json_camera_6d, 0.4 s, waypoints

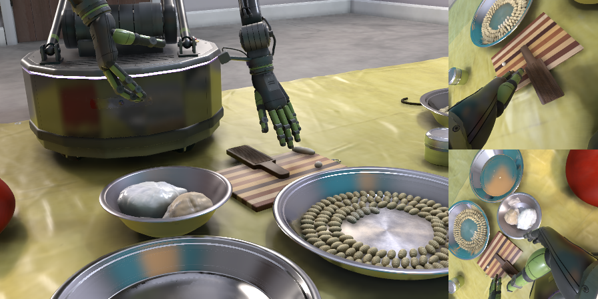R -148 -160 1076, 85 38 36, -31 92 -25, 96, tips 15 -12 123, 21 106 124, 4 106 125, -13 107 122, -28 104 102. L 90 -54 1353, -16 78 60, -57 -57 59, 26, tips 56 -104 75, 27 -143 98, 3 -147 109, -18 -145 97, -39 -120 88. Camera 490, -3 -94 -35
{"right": {"position": [-0.148, -0.160, 1.076], "rotation": [0.430, -0.099, -0.897, -0.308, 0.918, -0.249], "gripper": 0.096, "thumb": [0.015, -0.012, 0.123], "index": [0.021, 0.106, 0.124], "middle": [0.004, 0.106, 0.125], "ring": [-0.013, 0.107, 0.122], "little": [-0.028, 0.104, 0.102]}, "left": {"position": [0.090, -0.054, 1.353], "rotation": [-0.806, 0.250, -0.536, -0.570, -0.572, 0.590], "gripper": 0.026, "thumb": [0.056, -0.104, 0.075], "index": [0.027, -0.143, 0.098], "middle": [0.003, -0.147, 0.109], "ring": [-0.018, -0.145, 0.097], "little": [-0.039, -0.120, 0.088]}}

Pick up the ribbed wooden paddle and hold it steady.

{"right": {"position": [-0.144, -0.157, 1.075], "rotation": [0.222, 0.006, -0.975, -0.253, 0.966, -0.051], "gripper": 0.096, "thumb": [0.015, -0.012, 0.123], "index": [0.021, 0.106, 0.124], "middle": [0.004, 0.106, 0.125], "ring": [-0.013, 0.107, 0.122], "little": [-0.028, 0.104, 0.102]}, "left": {"position": [0.085, -0.056, 1.330], "rotation": [-0.483, 0.386, -0.786, -0.863, -0.365, 0.351], "gripper": 0.030, "thumb": [0.056, -0.104, 0.075], "index": [0.027, -0.143, 0.097], "middle": [0.004, -0.153, 0.102], "ring": [-0.018, -0.145, 0.097], "little": [-0.039, -0.123, 0.085]}}
